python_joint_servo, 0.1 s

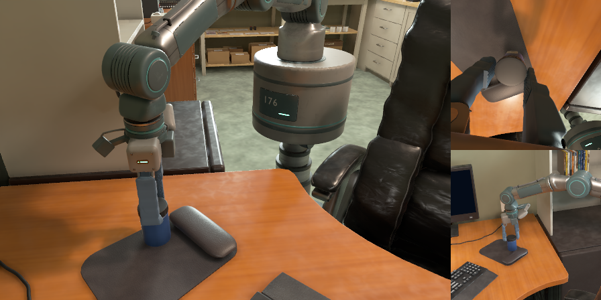R joints -9 75 36 -4 73 -123, 773 96 79, -6 -6 -100, -73 -68 8, 54. Torso joints 177. Camera 1096 528 468, -68 -55 -48, -63 78 -1
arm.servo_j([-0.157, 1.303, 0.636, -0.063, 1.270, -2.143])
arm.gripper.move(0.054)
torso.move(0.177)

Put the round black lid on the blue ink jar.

arm.servo_j([-0.157, 1.314, 0.626, -0.048, 1.289, -1.966])
arm.gripper.move(0.044)
